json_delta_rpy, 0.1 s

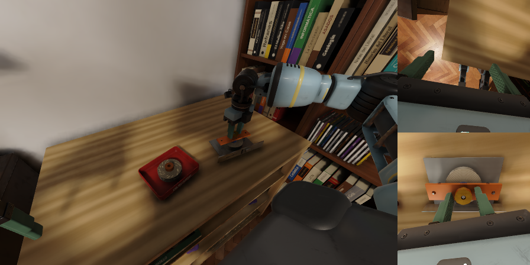R 501 -430 66, 1 0 -100, 4 -100 0, 42. L 441 193 159, 0 0 -100, 0 -100 0, 110. Base. Head -35 40. Camera 213 -49 444, 63 -44 -64, -57 -82 0

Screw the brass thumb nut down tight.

{"right": {"position": {"x": 0.1, "y": 0.1, "z": -0.3}, "rotation": {"roll": 0.0, "pitch": 0.0, "yaw": 1.6}}}
